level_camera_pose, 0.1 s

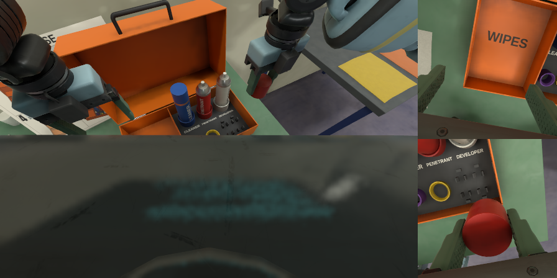R 137 285 284, 0 100 1, 89 -1 46, 49. L -239 280 164, 0 100 0, 89 0 46, 100. Base. Head 0 66. Camera 521, 0 91 41, 100 0 0
R534571321500600501589499546049 L440570291500600500589500546100 B500500500 E500500

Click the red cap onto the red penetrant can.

R528571324500600501589500546045 E501499
